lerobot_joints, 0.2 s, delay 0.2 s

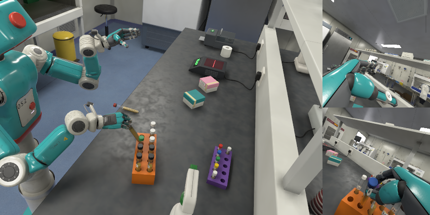R joints 52 27 -37 106 34 -50 46, 451 -17 161, 39 59 -71, 84 10 54, 11, tips 11 19 82, 14 40 84, 3 40 82, -9 34 81, -18 35 72. L joints 59 23 -12 126 -11 -77 95, 417 178 368, 95 -32 4, -27 -86 -42, 63, tips 10 8 81, 14 -69 82, 3 -70 83, -8 -70 80, -19 -69 68. Torso joints 379. Camera 603 -570 684, -6 78 -62, 98 15 11
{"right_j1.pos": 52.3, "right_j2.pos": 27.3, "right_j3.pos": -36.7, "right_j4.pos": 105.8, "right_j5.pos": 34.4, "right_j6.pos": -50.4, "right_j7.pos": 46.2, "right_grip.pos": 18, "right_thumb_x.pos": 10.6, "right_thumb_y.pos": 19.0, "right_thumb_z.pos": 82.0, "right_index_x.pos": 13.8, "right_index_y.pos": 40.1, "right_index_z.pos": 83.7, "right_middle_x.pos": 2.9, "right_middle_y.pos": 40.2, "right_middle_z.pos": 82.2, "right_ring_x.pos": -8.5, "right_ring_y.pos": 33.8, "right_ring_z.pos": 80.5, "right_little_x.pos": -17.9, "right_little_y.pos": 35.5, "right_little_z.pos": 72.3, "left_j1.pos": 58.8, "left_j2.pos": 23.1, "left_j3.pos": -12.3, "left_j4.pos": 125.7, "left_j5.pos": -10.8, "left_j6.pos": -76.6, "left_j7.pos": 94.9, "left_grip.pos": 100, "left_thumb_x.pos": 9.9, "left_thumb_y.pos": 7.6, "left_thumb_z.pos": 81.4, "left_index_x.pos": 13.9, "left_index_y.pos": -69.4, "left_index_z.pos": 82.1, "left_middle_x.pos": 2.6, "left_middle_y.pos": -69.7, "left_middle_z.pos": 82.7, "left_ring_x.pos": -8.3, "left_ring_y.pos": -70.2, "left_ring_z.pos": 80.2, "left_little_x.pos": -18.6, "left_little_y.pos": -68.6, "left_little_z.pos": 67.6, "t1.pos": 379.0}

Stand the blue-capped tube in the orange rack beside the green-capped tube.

{"right_j1.pos": 52.0, "right_j2.pos": 27.0, "right_j3.pos": -37.1, "right_j4.pos": 104.5, "right_j5.pos": 34.8, "right_j6.pos": -50.0, "right_j7.pos": 45.9, "right_grip.pos": 0, "right_thumb_x.pos": 10.9, "right_thumb_y.pos": 29.6, "right_thumb_z.pos": 78.8, "right_index_x.pos": 13.2, "right_index_y.pos": 31.1, "right_index_z.pos": 80.7, "right_middle_x.pos": 3.0, "right_middle_y.pos": 38.3, "right_middle_z.pos": 81.4, "right_ring_x.pos": -8.5, "right_ring_y.pos": 33.9, "right_ring_z.pos": 80.5, "right_little_x.pos": -17.9, "right_little_y.pos": 35.5, "right_little_z.pos": 72.3, "left_j1.pos": 58.8, "left_j2.pos": 23.1, "left_j3.pos": -12.4, "left_j4.pos": 125.7, "left_j5.pos": -10.8, "left_j6.pos": -76.6, "left_j7.pos": 94.9, "left_grip.pos": 100, "left_thumb_x.pos": 9.9, "left_thumb_y.pos": 7.6, "left_thumb_z.pos": 81.4, "left_index_x.pos": 13.9, "left_index_y.pos": -69.4, "left_index_z.pos": 82.1, "left_middle_x.pos": 2.6, "left_middle_y.pos": -69.7, "left_middle_z.pos": 82.7, "left_ring_x.pos": -8.3, "left_ring_y.pos": -70.2, "left_ring_z.pos": 80.2, "left_little_x.pos": -18.6, "left_little_y.pos": -68.6, "left_little_z.pos": 67.6, "t1.pos": 379.0}
